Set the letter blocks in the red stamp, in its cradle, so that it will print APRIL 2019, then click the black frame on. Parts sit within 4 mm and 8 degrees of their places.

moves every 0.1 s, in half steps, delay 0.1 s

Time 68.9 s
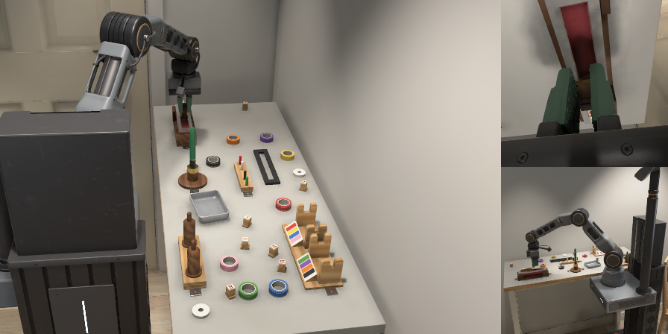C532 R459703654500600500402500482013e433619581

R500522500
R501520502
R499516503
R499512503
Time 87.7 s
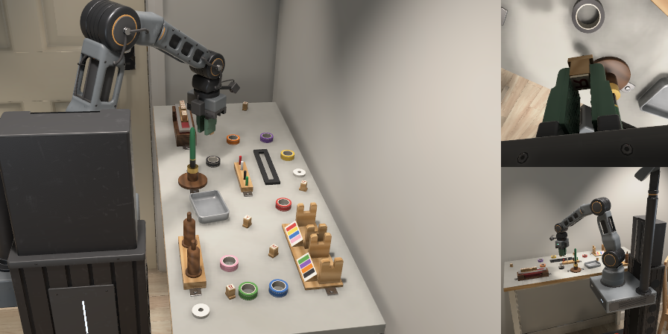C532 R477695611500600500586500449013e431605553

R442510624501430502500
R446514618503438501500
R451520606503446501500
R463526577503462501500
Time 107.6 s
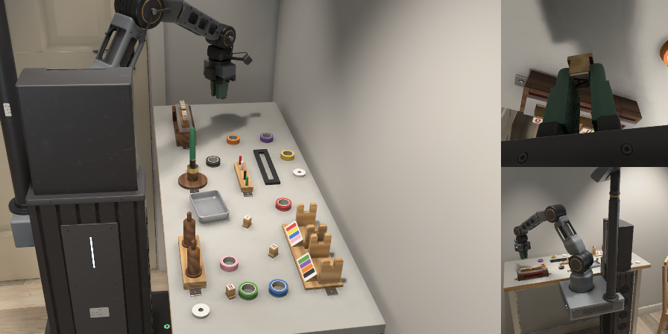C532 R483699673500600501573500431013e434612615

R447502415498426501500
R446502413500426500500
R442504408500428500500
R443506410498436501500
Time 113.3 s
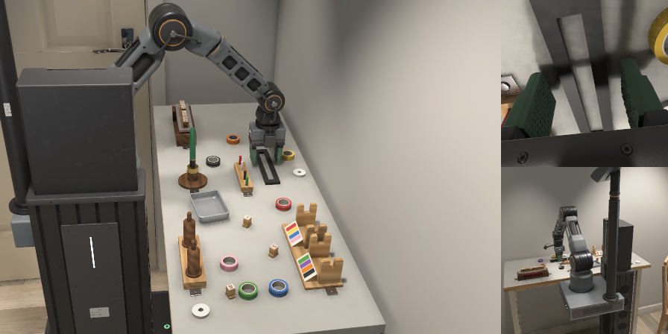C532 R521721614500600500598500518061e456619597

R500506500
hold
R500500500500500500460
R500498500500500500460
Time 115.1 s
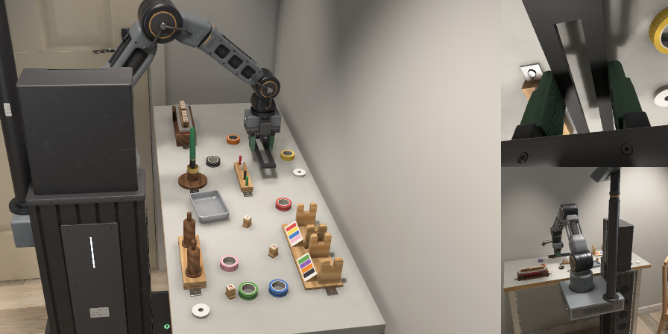C532 R515709618500600500598500518040e448613597

R396470582
R393482584
R391492585
R392498587
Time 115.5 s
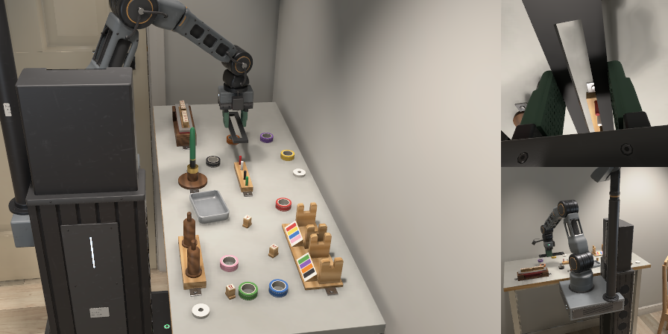C532 R495701635501600500598500518040e433606599

R392500587501502502500
R391500585
R395502581
R404504576
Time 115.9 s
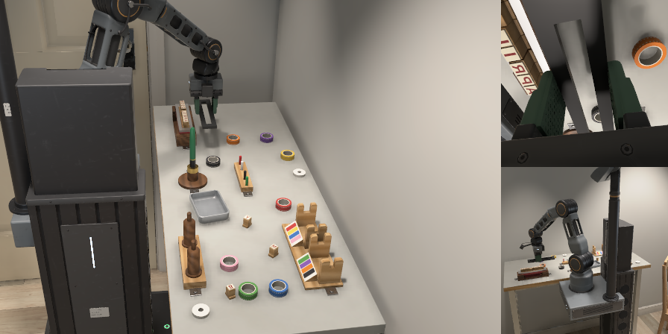C532 R472701652500600500598500517040e424604601

R432512555
R458518533
R480516515
hold
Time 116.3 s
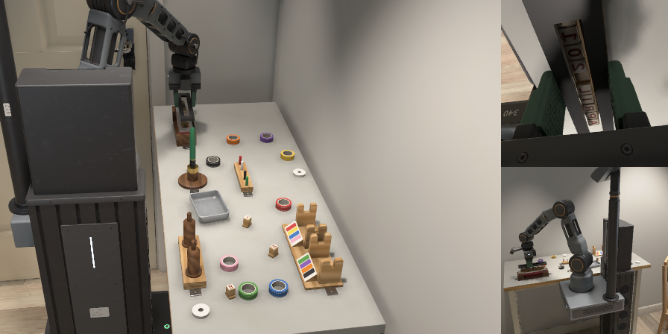C532 R457703664500600500598500518040e421605605

hold
hold
R502502499
R502506499500498500500
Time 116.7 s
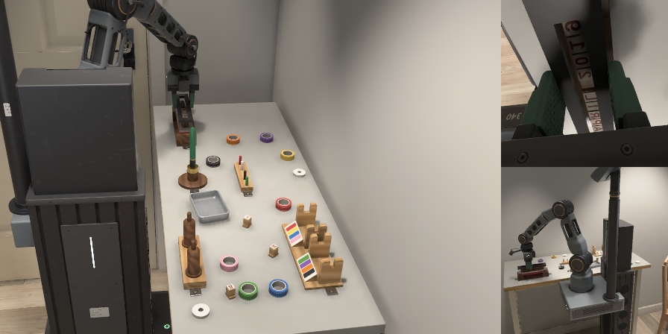C532 R457704665500600500598500517040e421605606

R502510499
R502510499
R500514500
R500516500
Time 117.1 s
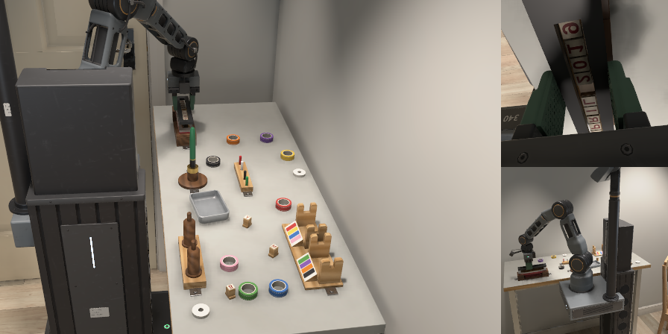C532 R457706665500600500598500518040e422605607

R501518502
R501516502
R500518500
R500520500
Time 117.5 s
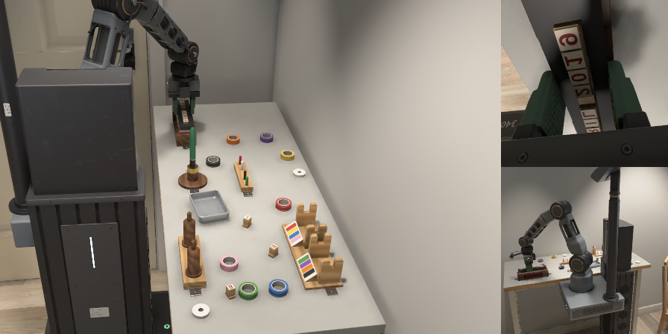C532 R457710665500600500598500518040e423606609

R500518500
R500526500
R502530499
R502534499
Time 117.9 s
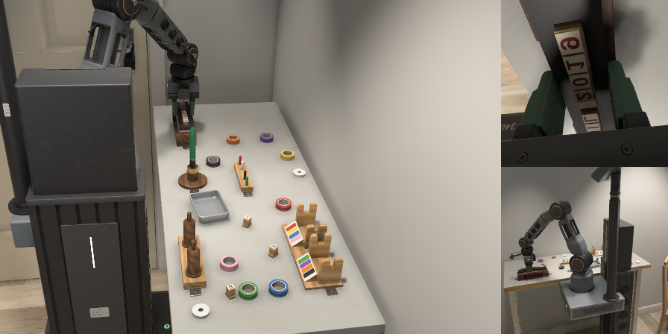C532 R457710665500600500598500518040e423606610

R502536499
R502534499
R502522499
R502510499
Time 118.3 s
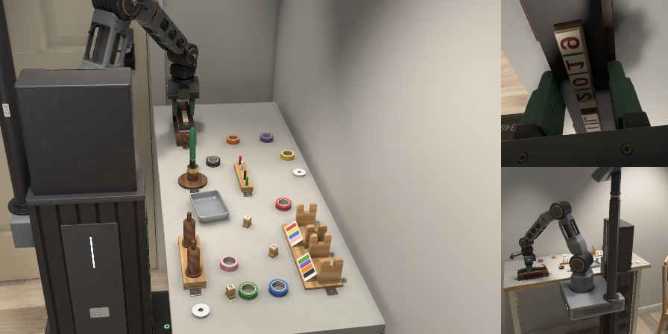C532 R457711665500600500598500518040e423606610

R502500499
R502494499
R502492499
hold
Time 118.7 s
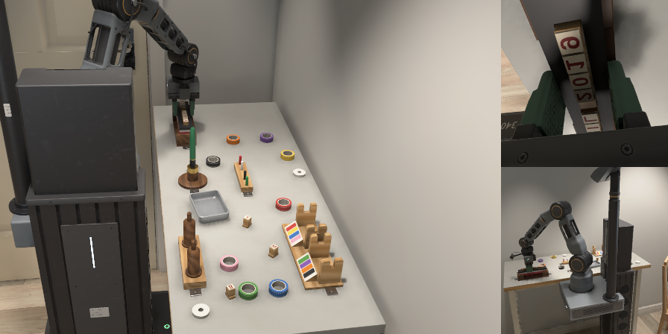C532 R457710665499600500598501518040e423606609

hold
hold
R501502502
R501506502500500500521
hold
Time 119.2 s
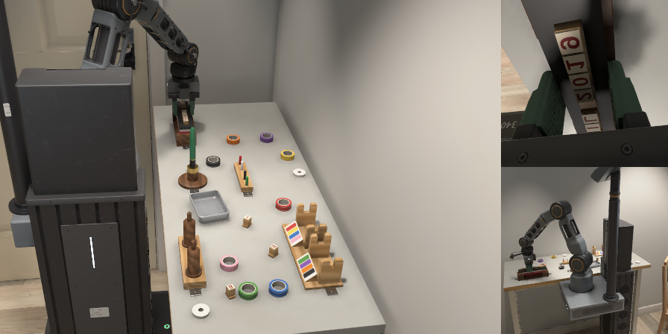C532 R457710665499600500598501518040e423606609

hold
hold
hold
hold
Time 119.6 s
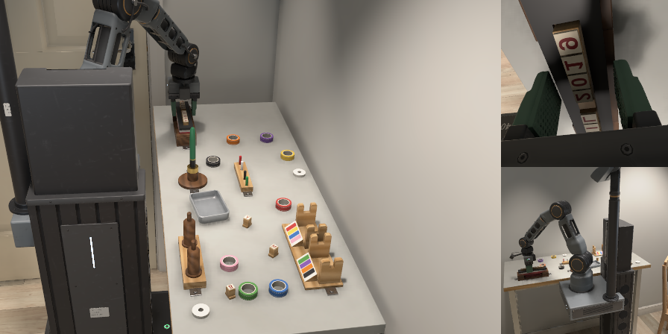C532 R457711665499600500598501518055e423606610

hold
hold
R500498500
R500482500
R499460498
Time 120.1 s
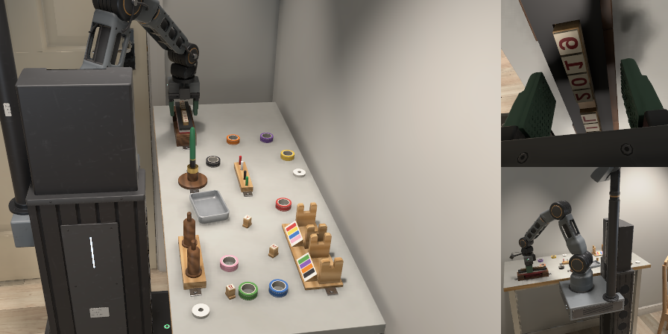C532 R457710665499600500598501518061e423606610

R494432488
R485416474
R473416456
R467428445
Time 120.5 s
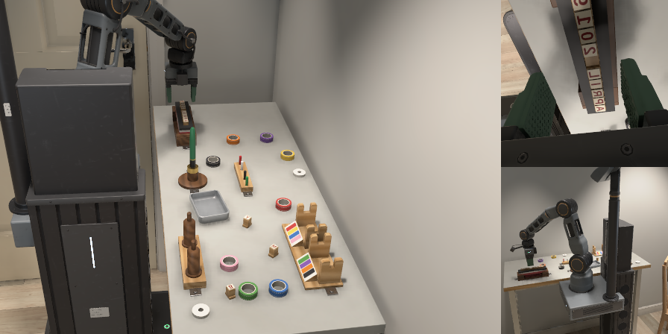C532 R455695661499600500598500518061e418603601

R470450450
R480470465
R490486485
R497496495
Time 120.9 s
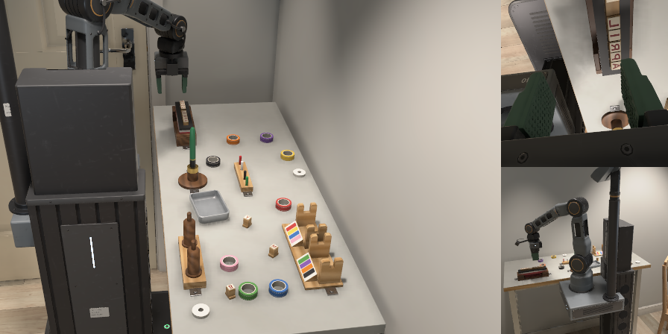C532 R449686652500600500598500518061e410601587

hold
hold
R500500500
hold
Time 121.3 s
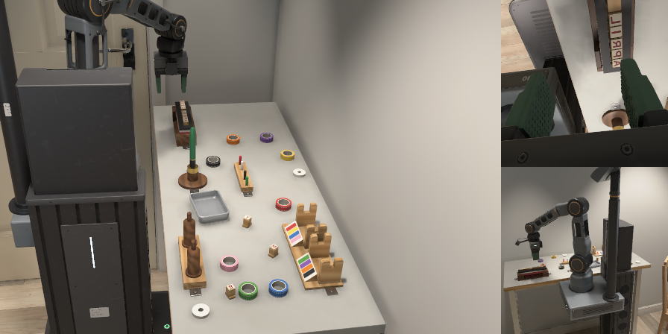C532 R449686652499600500598501518061e409601586

hold
hold
hold
hold
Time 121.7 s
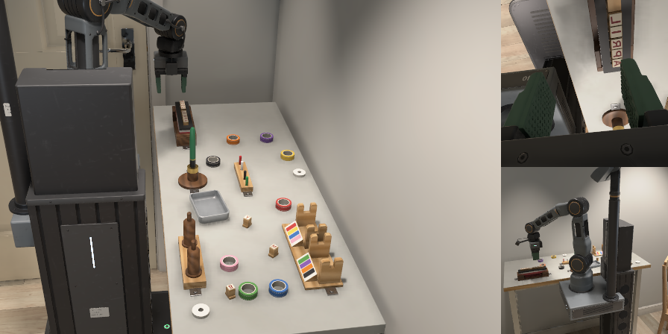C532 R449686652499600500598501518061e409601586

done
